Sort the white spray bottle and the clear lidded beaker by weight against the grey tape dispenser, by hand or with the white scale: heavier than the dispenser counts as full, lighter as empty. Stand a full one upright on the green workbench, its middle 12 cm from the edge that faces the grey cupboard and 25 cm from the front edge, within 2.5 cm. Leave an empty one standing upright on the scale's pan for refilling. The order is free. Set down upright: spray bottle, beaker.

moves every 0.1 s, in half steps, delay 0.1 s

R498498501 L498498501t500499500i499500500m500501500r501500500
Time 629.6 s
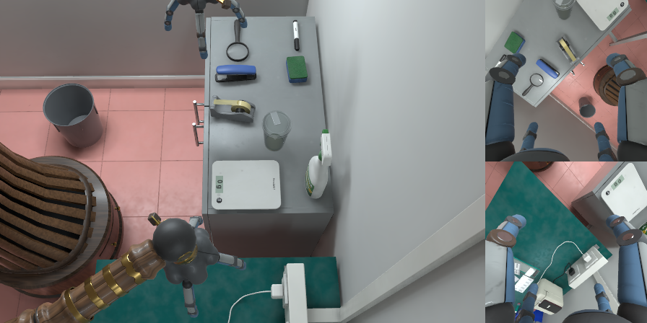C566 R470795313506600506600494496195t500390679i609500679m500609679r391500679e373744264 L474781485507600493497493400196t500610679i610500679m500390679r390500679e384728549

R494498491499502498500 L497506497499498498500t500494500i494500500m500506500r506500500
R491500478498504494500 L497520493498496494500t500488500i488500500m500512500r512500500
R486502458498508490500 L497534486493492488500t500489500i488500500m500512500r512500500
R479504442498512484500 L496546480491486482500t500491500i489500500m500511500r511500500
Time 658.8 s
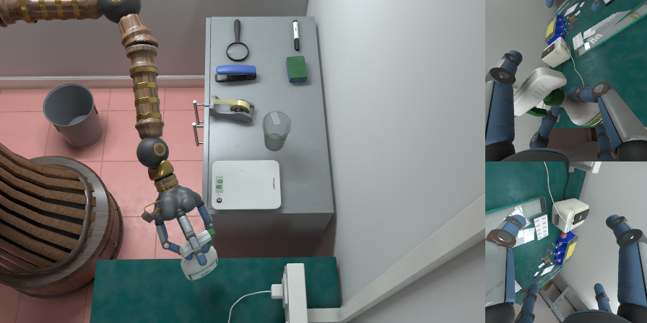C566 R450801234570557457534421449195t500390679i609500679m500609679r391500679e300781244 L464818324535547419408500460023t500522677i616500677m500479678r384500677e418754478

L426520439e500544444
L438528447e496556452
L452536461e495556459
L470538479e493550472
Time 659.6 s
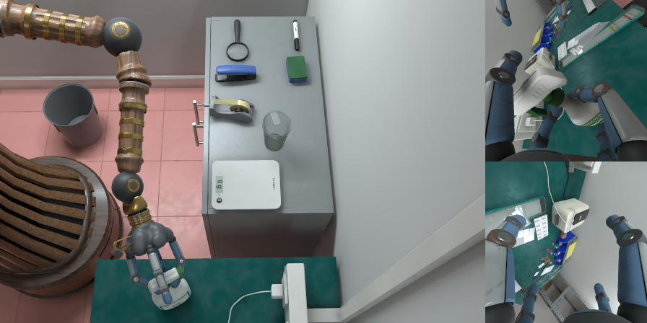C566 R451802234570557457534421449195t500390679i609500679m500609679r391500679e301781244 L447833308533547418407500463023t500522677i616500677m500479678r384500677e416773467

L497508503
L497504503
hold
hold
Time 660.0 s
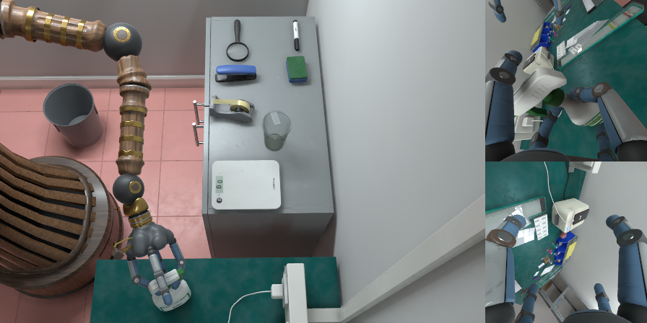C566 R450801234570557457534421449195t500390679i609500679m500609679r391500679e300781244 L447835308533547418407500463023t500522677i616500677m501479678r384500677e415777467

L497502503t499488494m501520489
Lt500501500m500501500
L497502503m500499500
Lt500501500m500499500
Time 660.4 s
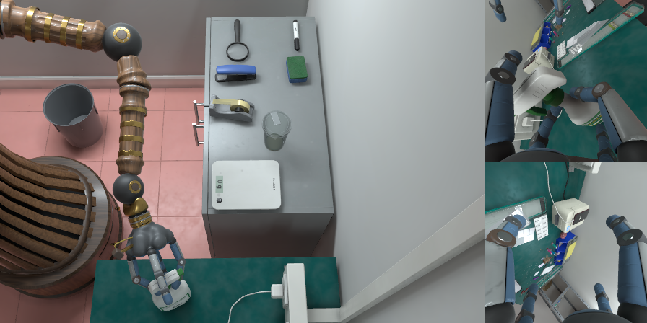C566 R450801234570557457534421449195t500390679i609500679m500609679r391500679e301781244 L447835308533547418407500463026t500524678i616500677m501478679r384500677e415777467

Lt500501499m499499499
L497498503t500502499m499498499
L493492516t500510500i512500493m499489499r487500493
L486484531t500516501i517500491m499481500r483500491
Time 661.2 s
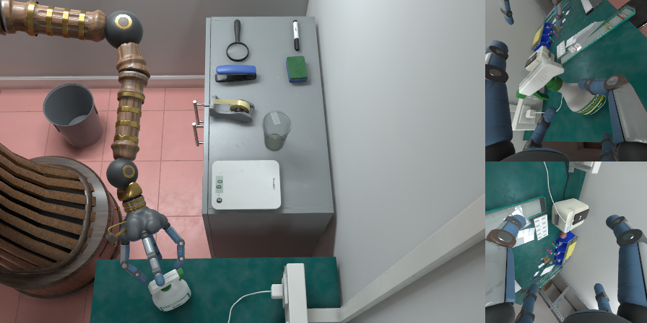C566 R450801234570557457534421449195t500390679i609500679m500609679r391500679e301781244 L443830319533547418407500462075t500548679i637500665m500454679r362500664e415777478

L481480544i506500495r494500495e500482539
L488486529
L493492514r498500498
Li501500499
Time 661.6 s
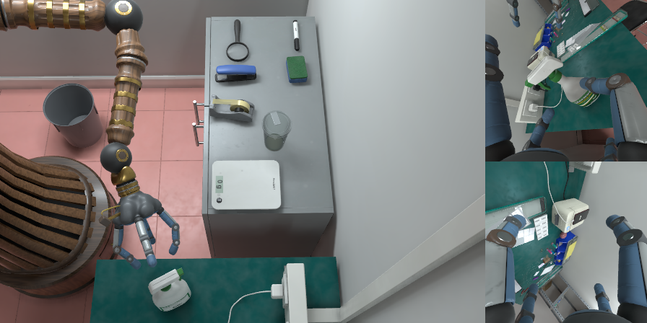C566 R450801234570557457534421449195t500390679i609500679m500609679r391500679e300782244 L439827327533547418407500462079t500549678i645500658m500451679r354500658e415774487

Lr499500499
Lr496500496
Lt500501501m500499500r497500497
Lt500509503i495500504m500491503r503500502
Lt500523505i484500512m500472505r514500510
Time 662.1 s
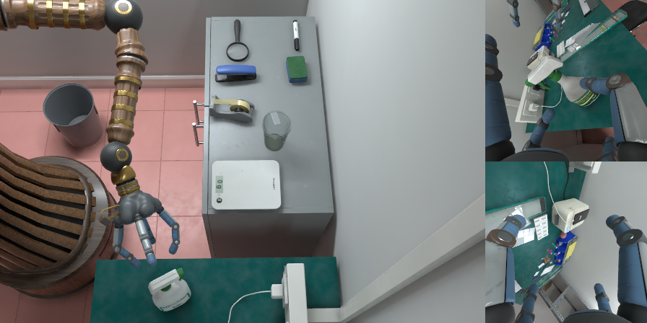C566 R450802234570557457534421449195t500390679i609500679m500609679r391500679e301782244 L439827327533547418407500463080t500550679i646500657m500450679r357500660e415774488

Lt500546503i472500518m500458503r523500514
Lt500547498i470500517m500451497r520500511
Lm500465495r511500505
Lt500516496r501500499
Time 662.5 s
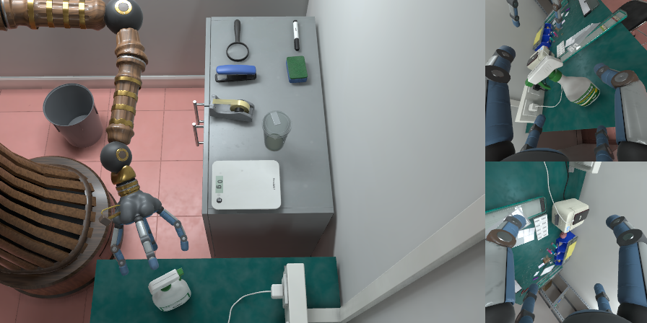C566 R450801234570557457534421449195t500390679i609500679m500609679r391500679e301782244 L439827327533547418407500463179t500600682i617500676m500402682r386500680e415774488

Lt500508498r496500497
Lr494500495
Lt500501499i499500500r494500495
L500498504t500494500i496500500m500502500r504500498
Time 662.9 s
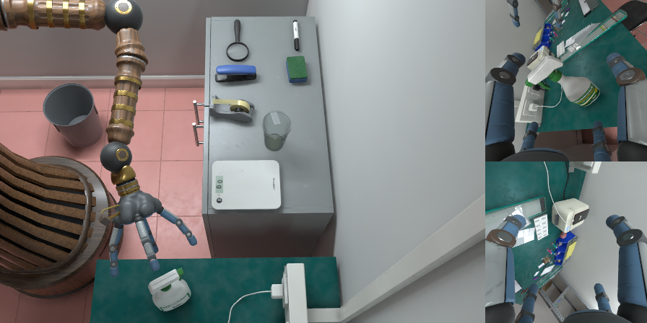C566 R450801234570557457534421449195t500390679i609500679m500609679r391500679e301782244 L439827327533547418407500463196t500611679i611500679m500391679r388500680e415774488

L507498519498498501500t500489500i491500500m500508500r511500500
L517498536497494503500t500488500i488500500m500511500r514500501e491522532
L528496560496490506500t500491500i489500500m500511500r511500500e483536554
L539494577495486509500t500493500i491500500m500509500r509500500
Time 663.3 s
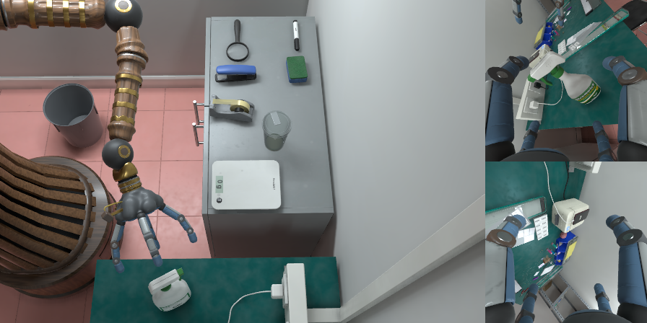C566 R450802234570557457534421449195t500390679i609500679m500609679r391500679e301782244 L442827333535547419408498460179t500599679i599500679m500400679r400500680e413778495

L546494589494484511500t500495500i496500500m500503500r503500500
L547496593492482512500i497500500m500503500r503500500
L550496594493478514500t500500501i490500501m500510501r510500501
L549496592491476514500t500503500i499500500m500500499r500500499e472514565
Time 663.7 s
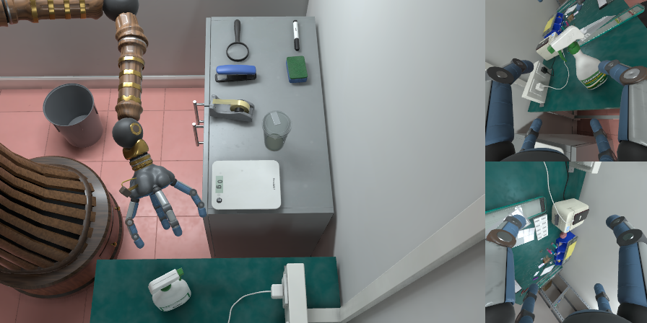C566 R450801234570557457534421449195t500390679i609500679m500609679r391500679e300782244 L453826352541546421415488449166t500593679i593500679m500407679r406500679e407783512

L547494593491476514500t500499500i497500500m500502500r502500500e469516562
L548494595491476514500t500487501i485500501m500515501r515500501e467516558
L550494594491474516500t500498499i503500499m500498499r499500499
L549496592491472516500t500502499m500495499r495500499
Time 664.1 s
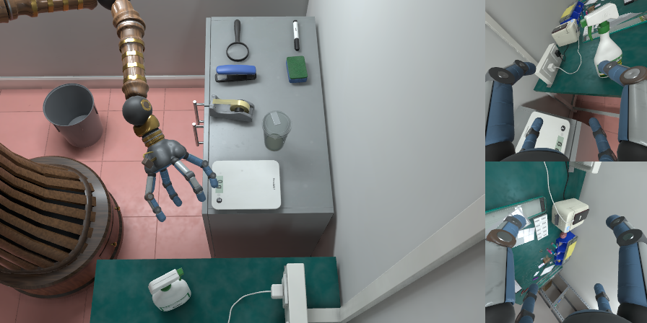C566 R450801234570557457534421449195t500390679i609500679m500609679r391500679e300782244 L464825373550546426428475435150t500587680i582500680m500417680r417500680e399786526

L549496592491472516500
L548494595491474516500e469508542
L548494595491474514500e471502541
L550494594489472515500e473502536
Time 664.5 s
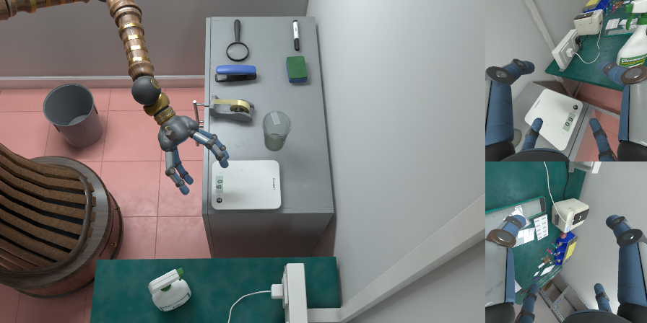C566 R450801234570557457534421449195t500390679i609500679m500609679r391500679e300782244 L475824393558548434446462425164t500592679i592500679m500408679r408500679e392788537

L550494594491474516500e476500531
L550494594491474516500e478494530
L549496592491476514500
L549494592493476514500
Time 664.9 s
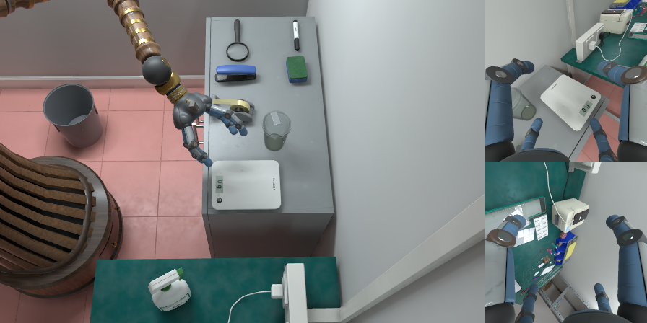C566 R450801234570557457534421449195t500390679i609500679m500609679r391500679e300782244 L486824411564550442465452420164t500592679i592500679m500408679r408500679e387788542

L550494594494478513500
L550494594494480511500
L554500593494480511500
L558508582495484509500e499480509
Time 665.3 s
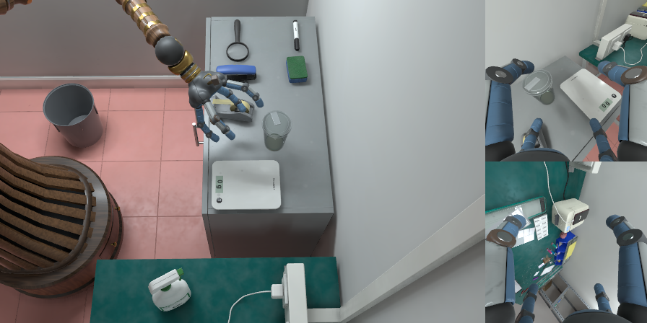C566 R450801234570557457534421449195t500390679i609500679m500609679r391500679e300782244 L498823434568554450485443419164t500592679i592500679m500408679r408500679e382785549

L559526552496490506500
L556540521
L539538500
L522526491
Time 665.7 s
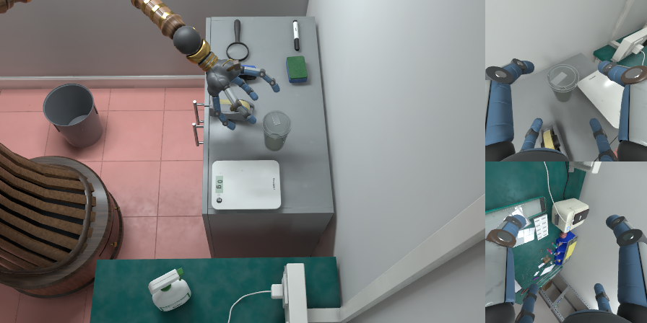C566 R450802234570557457534421449195t500390679i609500679m500609679r391500679e300782244 L511830443568556453493441420164t500592679i592500679m500408679r408500679e386784546

L509512494
L499502498
hold
hold
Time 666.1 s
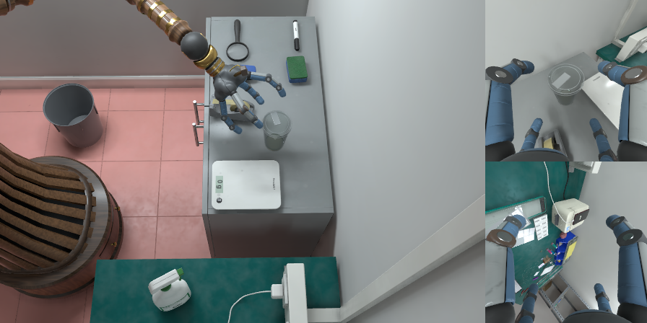C566 R450801234570557457534421449195t500390679i609500679m500609679r391500679e300782244 L513832442569556453493441419164t500592679i592500679m500408679r408500679e387785545

L498500501
hold
L498500501
L498500501
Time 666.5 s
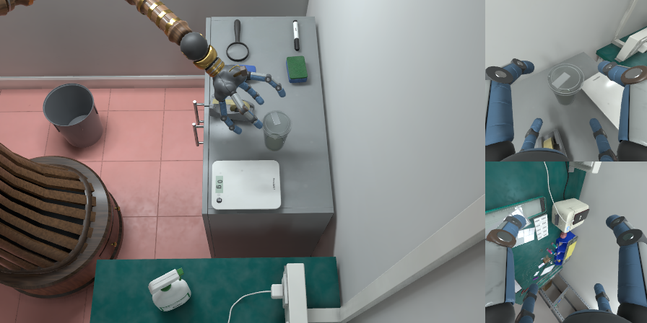C566 R450802234570557457534421449195t500390679i609500679m500609679r391500679e300782244 L513833442569556453493441419164t500592679i592500679m500408679r408500679e387785544

hold
hold
L507508497t500494500i496500500m500503500r503500500
L517522489t500492500i494500500m500508500r508500500
L529536480i494500500m500505500r505500500
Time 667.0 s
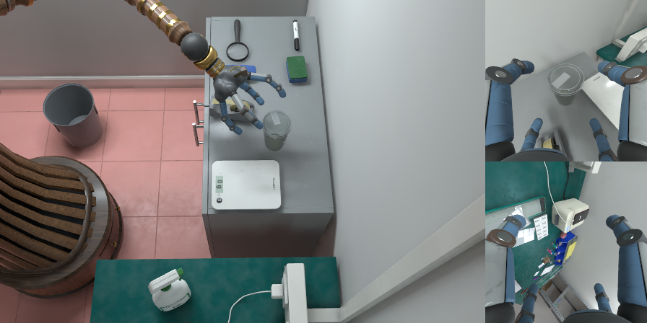C566 R450801234570557457534421449195t500390679i609500679m500609679r391500679e300782244 L514833442569556453493441419163t500591679i591500679m500409679r408500679e387785543

L537546475t500498500i494500500m500505500r505500500
L539548474i495500500m500504500r505500500
L535546475m500504500
L527536481t500498500
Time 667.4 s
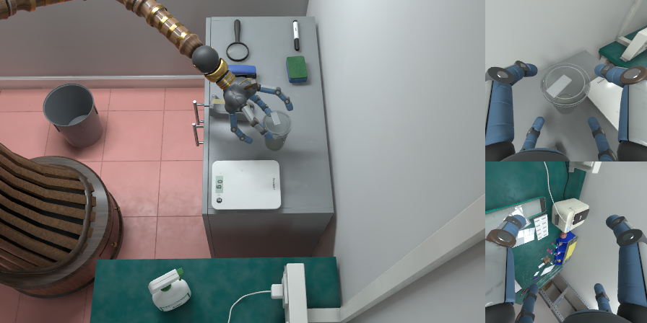C566 R451802234570557457534421449195t500390679i609500679m500609679r391500679e300782244 L523844436568556453493441420149t500585679i583500678m500416679r417500679e394790532

L518524486t500501500i497500500m500502500r502500500
L514516492t500496500i492500500m500508500r508500500
L511512496t500498500i500500501m500501500r500501500
L505506496i502500500m500499500r498500500
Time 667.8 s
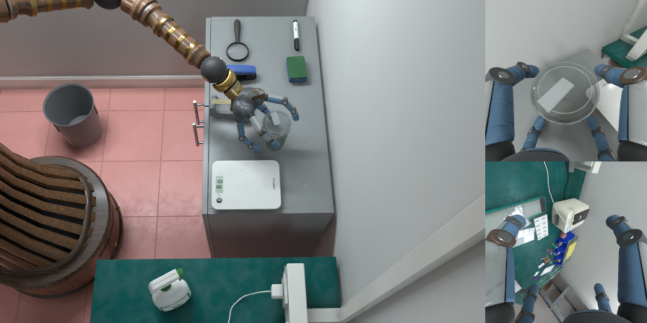C566 R450801234570557457534421449195t500390679i609500679m500609679r391500679e300782244 L527850433568556453493441420145t500584679i580500678m500420679r420500679e397791528

hold
L499498503500498500500m500498500
hold
hold
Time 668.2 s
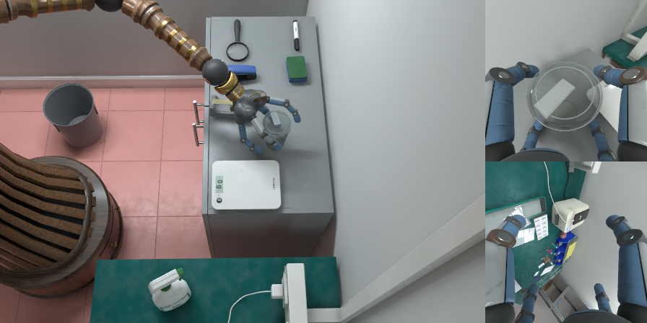C566 R450801234570557457534421449195t500390679i609500679m500609679r391500679e300782244 L528851432569556454493441419144t500582679i582500679m500419679r419500679e397792526

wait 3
L497496503
hold
hold
L496498501
hold
Lt500494500i494500500m500505500r505500500
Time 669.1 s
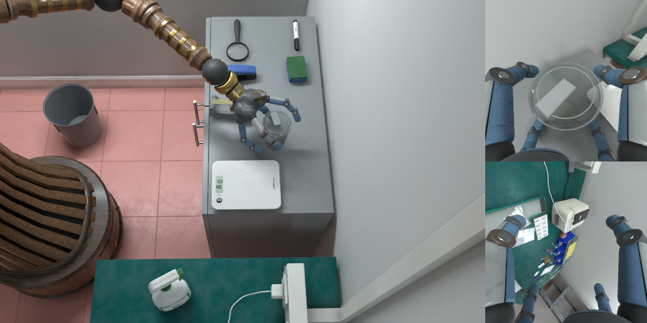C566 R450801234570557457534421449195t500390679i609500679m500609679r391500679e300782244 L528851432569556454493441419144t500582679i582500679m500419679r418500679e397792526

hold
Li494500500m500505500r505500500
Li494500500m500505500r505500500
Lt500499500i494500500m500505500r505500500
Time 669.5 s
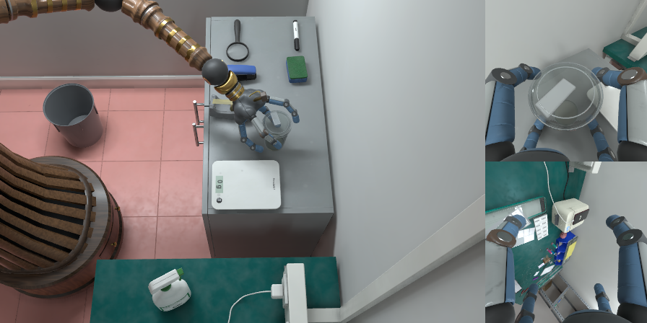C566 R450801234570557457534421449195t500390679i609500679m500609679r391500679e300782244 L528851432569556454493441419133t500577679i575500678m500424679r424500679e397792526

Lt500499500i495500500m500505500r505500500
Lt500495500i495500500m500505500r505500500
Lt500495500i495500500m500505500r505500500
Lt500495500i495500500m500505500r505500500
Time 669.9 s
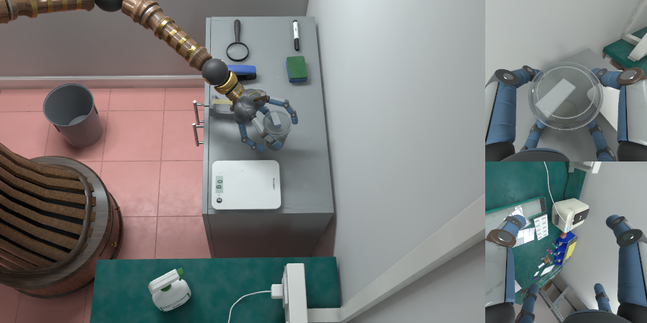C566 R450801234570557457534421449195t500390679i609500679m500609679r391500679e300782244 L528851432569556454493441419123t500573679i569500679m500430679r430500679e397792526

Lt500495500i495500500m500505500r505500500
Lt500495500i495500500m500505500r505500500
Lt500495500i495500500m500505500r505500500
Lt500495500i495500500m500505500r505500500
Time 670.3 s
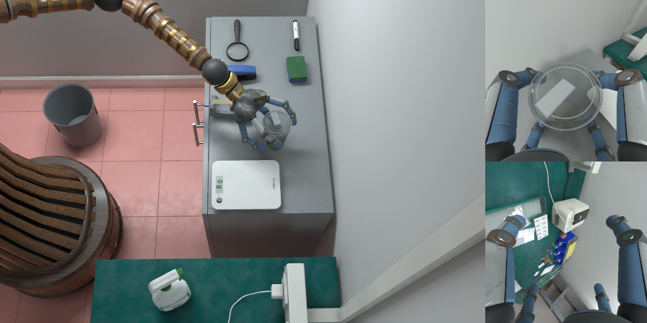C566 R450801234570557457534421449195t500390679i609500679m500609679r391500679e300782244 L528851432569556454493441419112t500567679i563500679m500436679r436500679e397792526

Lt500495500i495500500m500505500r505500500
Lt500501500i495500500m500505500r505500500
Lt500501500i501500500m500501500r505500500
Lr505500500
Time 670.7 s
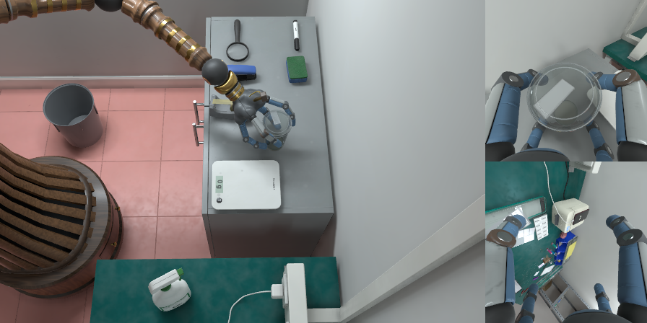C566 R450801234570557457534421449195t500390679i609500679m500609679r391500679e300782244 L528851432569556454493441419107t500566679i559500679m500439679r441500679e397792526

Lm500499500r505500500
Lt500498500i496500500m500503500r502500500
Lt500494499i491500499m499509498r507500498
Lt500491499i487500498m499513498r511500497
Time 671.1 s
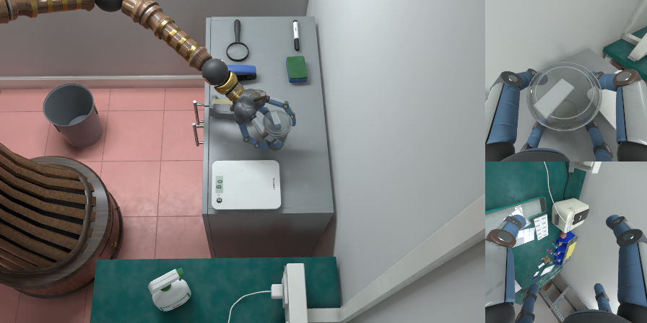C566 R450801234570557457534421449195t500390679i609500679m500609679r391500679e300782244 L528851432569556454493441419106t500565679i560500679m501439679r443500679e397792526

Lm499513497r512500497
Lr512499497
Li493502499
hold
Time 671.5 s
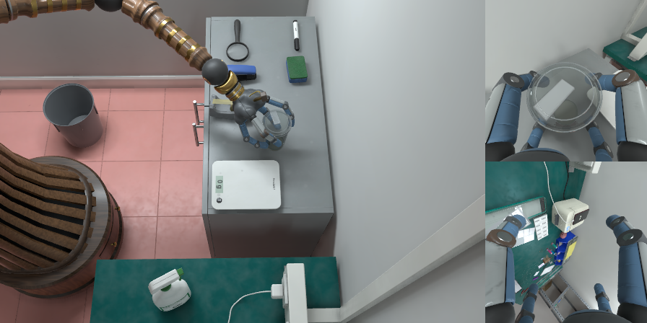C566 R450801234570557457534421449195t500390679i609500679m500609679r391500679e300782244 L528851432569556454493441419101t500562678i556499678m501441679r445501678e397792526

Lr511498497
L498494501e507490495
L499484503
L499474503
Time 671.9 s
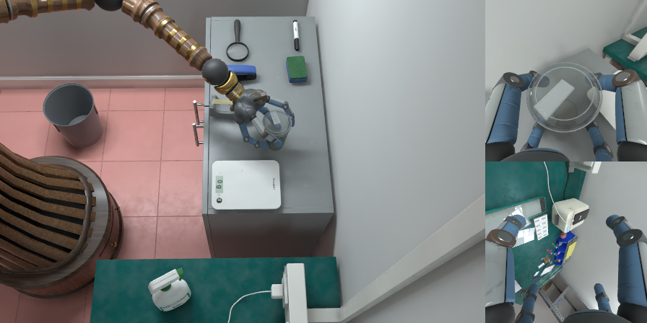C566 R450801234570557457534421449195t500390679i609500679m500609679r391500679e300782244 L529850432569556454493441419101t500562678i556499678m501441679r445501678e397790527

L497468503m498512498r511497498
L497466503
L497468503
L498474501
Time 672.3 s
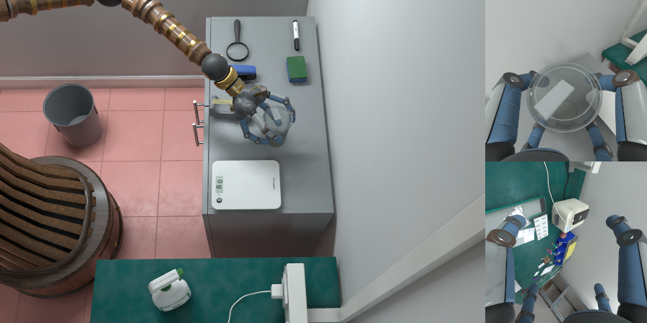C566 R450801234570557457534421449195t500390679i609500679m500609679r391500679e300782244 L528844433569556454493441419102t500562678i556499678m501441679r445501679e398788528

L497478499i493503499m497513497r511497497
L498486501
hold
L496498501
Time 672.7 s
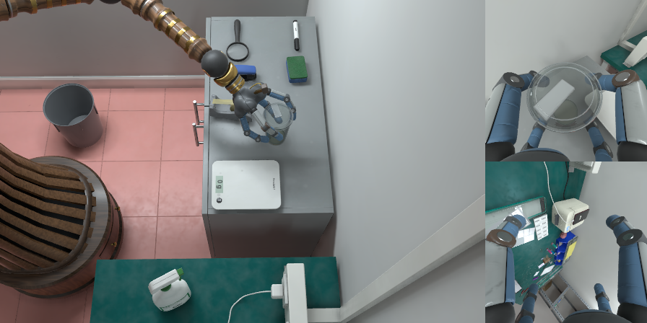C566 R450802234570557457534421449195t500390679i609500679m500609679r391500679e300782244 L529840433569556454493441419101t500562678i556499678m501441679r445501678e398785529

hold
hold
Lm496513497r512496497
hold
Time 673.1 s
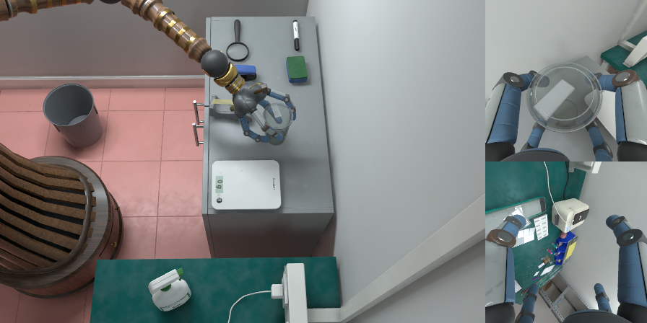C566 R450801234570557457534421449195t500390679i609500679m500609679r391500679e300782244 L528840432569556454493441419101t500562678i556499678m501441679r445501678e398786529

hold
L487490510
L475482514
L462472502i494503499r511495497
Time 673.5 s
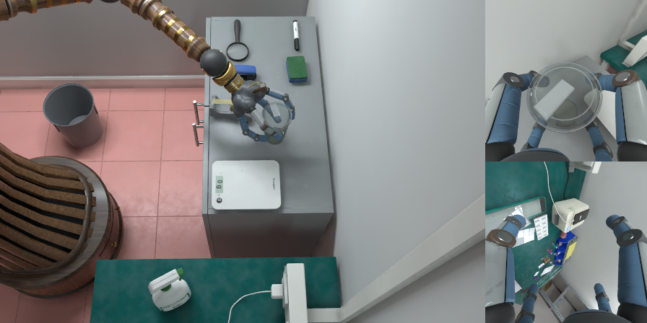C566 R451802234570557457534421449195t500390679i609500679m500609679r391500679e300782244 L526839434569556454493441419101t500562678i556499678m501441679r445500679e396785531

L453470480
L454474449501498502500
L459482424
L465488406501498502500
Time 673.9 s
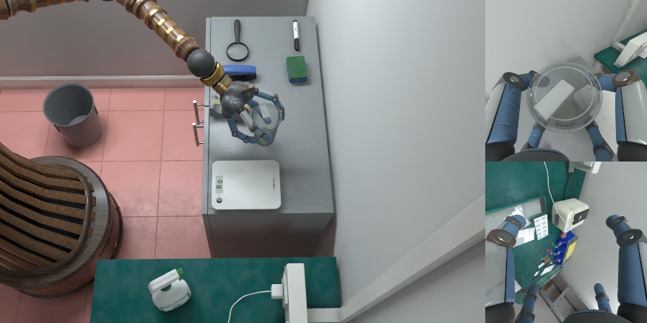C566 R450801234570557457534421449195t500390679i609500679m500609679r391500679e300782244 L518834426569556454494441419101t500562678i556499678m501441679r445500678e395787533

L471492404e528514441
L474498407501498502500i495504500m495512497e529512437
L475504409500496500500e527518433
L477520419
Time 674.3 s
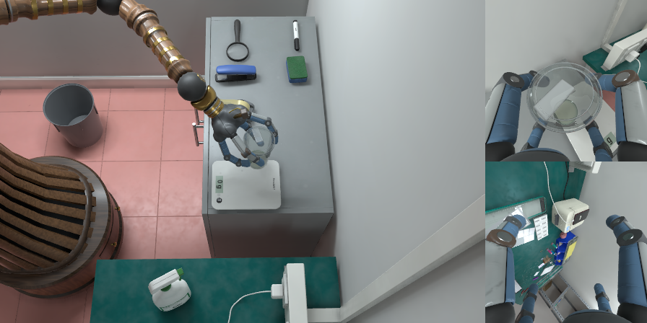C566 R451802234570557457534421449195t500390679i609500679m500609679r391500679e300782244 L512833406569558456497442419102t500562678i556499678m501441679r445500678e400791522

L481534435
L487540462500500500500
L492540484
L497530497
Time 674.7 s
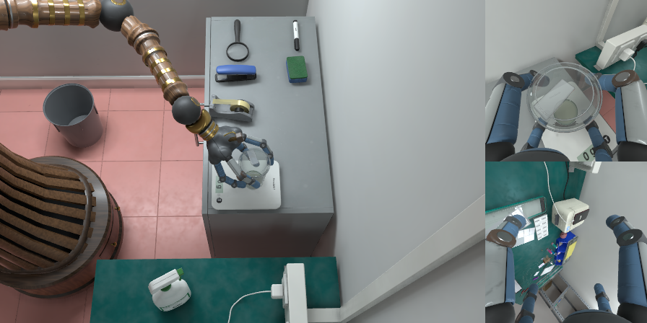C566 R450802234570557457534421449195t500390679i609500679m500609679r391500679e300782244 L509842393569558457497442419102t500562678i557500678m501441679r445500678e402798511

L496520501
L497512503
L499512503
hold
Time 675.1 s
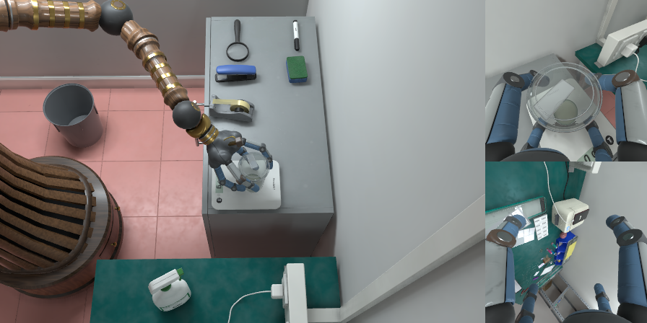C566 R450801234570557457534421449195t500390679i609500679m500609679r391500679e300782244 L509846393569558456497442419102t500562678i557500678m501441678r445500678e401801510

hold
L498502501t500496499i496501499m496509498r508496498
L498504501t500499500i499500500m499503500r503499500
Lt500501500i501500500m500499500r499500500
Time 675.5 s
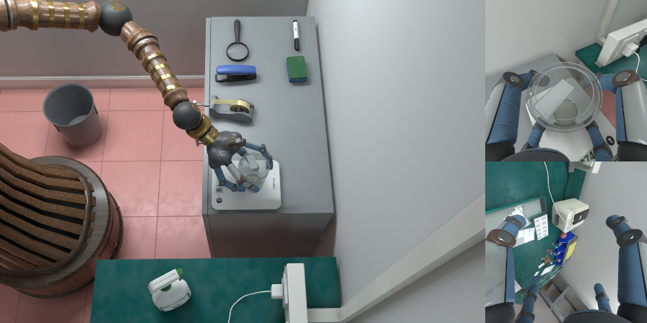C566 R450801234570557457534421449195t500390679i609500679m500609679r391500679e300782244 L509847393569558457497442419102t500563678i557500678m501441678r445500678e401801510

Lt500501500i501500500r498500500
L499502503t500501500i501500500m499498500r498499500
L499500503500500500500t500502500i502500500m499497500r497499500
Lt500505500i507500500m499493500r493499500
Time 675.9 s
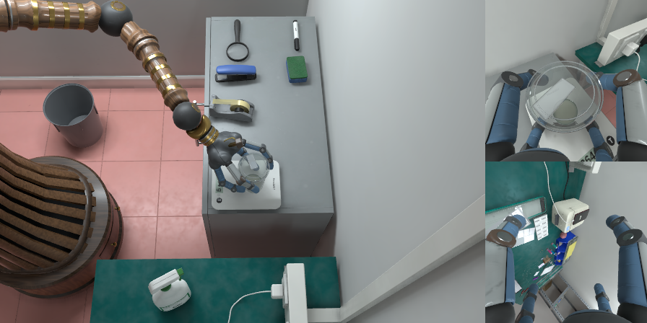C566 R450802234570557457534421449195t500390679i609500679m500609679r391500679e301782244 L509847393569558457497442418107t500565678i560500678m502439678r443500678e401801510

Lt500512500i516500500m499488500r484500500
Lt500516500i518500500m499484500r480500500
L495496504t500517500i518500500m499482500r479500500
L488486507t500516500i517500500m499482500r481500500
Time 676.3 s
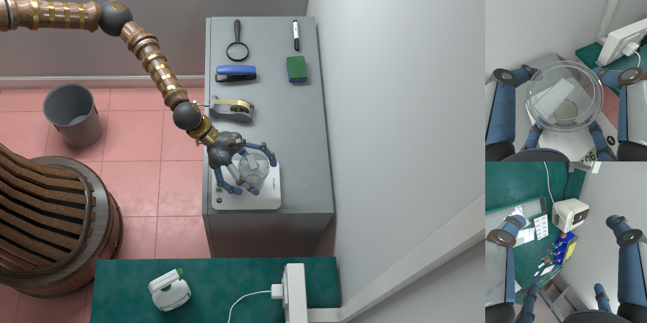C566 R450801234570557457534421449195t500390679i609500679m500609679r391500679e300782244 L509847393569558457497442418140t500582679i578500678m500423679r423500679e401801510

L478472515t500516500i518500500m500482500r482500500
L464454523t500514501i518500501m500482500r482500500
L454440531t500517500i518500500m500482500r482500500
L447432534t500510501i515500500m500485500r485500500e489472549
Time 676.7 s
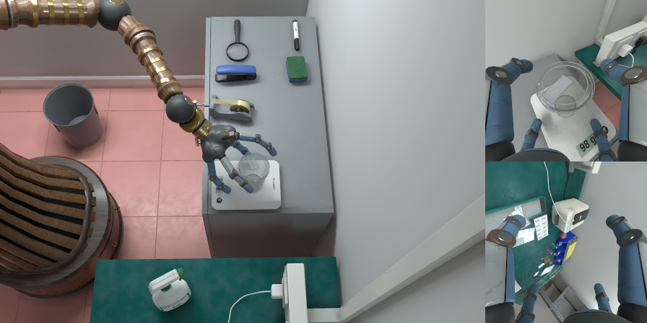C566 R450801234570557457534421449195t500390679i609500679m500609679r391500679e300782244 L502838397569557457497442419184t500603679i601500679m500399679r399500679e398799517

L444426537t500507500r491500500
L445422535t500504499
L452420532t500502499
L461424526
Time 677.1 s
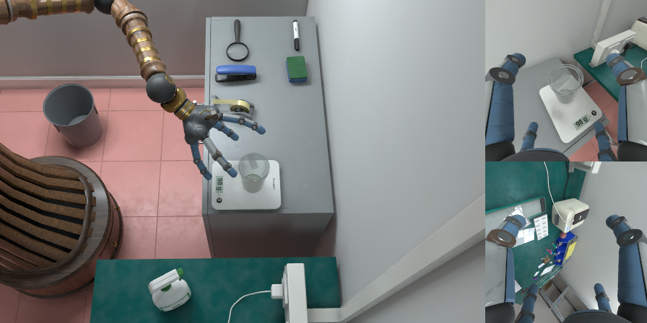C566 R450801234570557457534421449195t500390679i609500679m500609679r391500679e300782244 L491822405570557457497442419196t500610679i610500679m500390679r390500679e395793528

L468432521t500499500
L476448516
L484466508e504476509
L493482505e505482502
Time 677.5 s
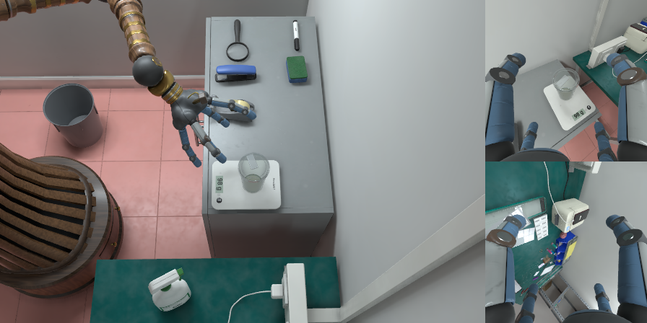C566 R450801234570557457534421449195t500390679i609500679m500609679r391500679e301782244 L486811408569558457497442419196t500610679i610500679m500390679r390500679e395788532

L497494503
hold
hold
hold
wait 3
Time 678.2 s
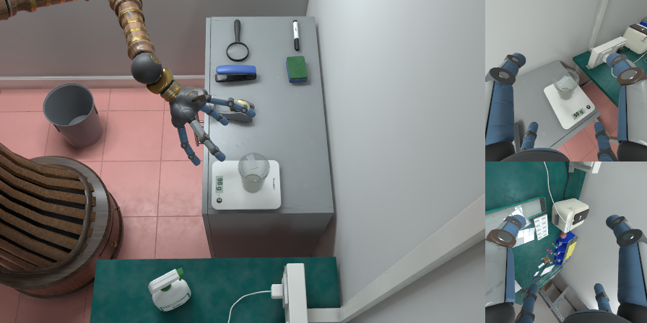C566 R450801234570557457534421449195t500390679i609500679m500609679r391500679e301782244 L485810408569558457497442419196t500610679i610500679m500390679r390500679e395786533

hold
hold
hold
hold
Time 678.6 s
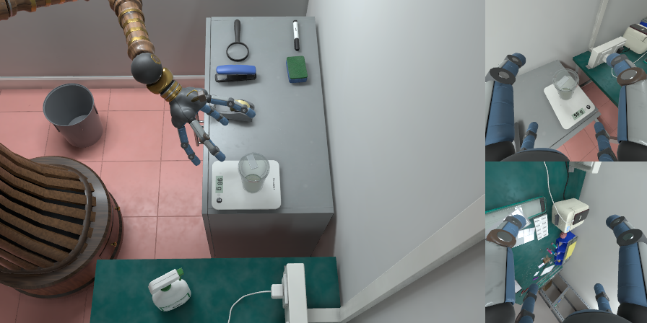C566 R450801234570557457534421449195t500390679i609500679m500609679r391500679e301782244 L485810408569558457497442419196t500610679i610500679m500390679r390500679e395786533

hold
hold
hold
hold
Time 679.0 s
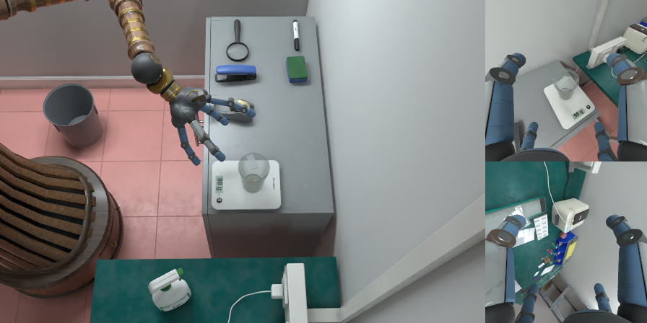C566 R450801234570557457534421449195t500390679i609500679m500609679r391500679e301782244 L485810408569558457497442419196t500610679i610500679m500390679r390500679e395786533

hold
